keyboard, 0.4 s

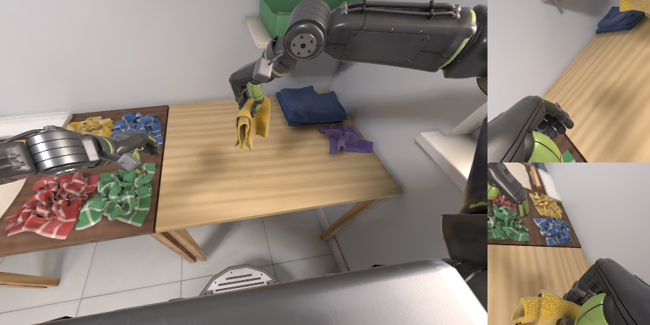R 4 315 395, -2 100 1, -82 -2 57, 5, tips 12 26 124, 20 46 124, 3 46 125, -13 47 121, -28 49 109. L -264 430 314, 2 100 9, -21 10 -97, 50, tips 15 -14 124, 21 -79 125, 4 -80 126, -12 -80 122, -28 -81 109. Base. Head -8 54. Camera 1431, 0 81 59, 100 0 0

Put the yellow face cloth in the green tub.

R> d8 r52 w13 k1 e12 x5
